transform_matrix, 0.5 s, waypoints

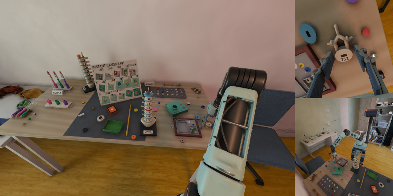R 525 -324 26, 0 0 -100, -25 -97 0, 54. Base. Camera 6 133 703, 77 -2 -63, -2 -100 0
matrix: 0.967 -0.255 -0.004 0.525 -0.255 -0.967 0.000 -0.324 -0.004 0.001 -1.000 0.026; gripper: 0.054
base: 0.000 0.000 0.000

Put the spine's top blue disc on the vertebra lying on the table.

matrix: 0.967 -0.255 -0.011 0.520 -0.255 -0.967 -0.001 -0.286 -0.011 0.004 -1.000 0.091; gripper: 0.060
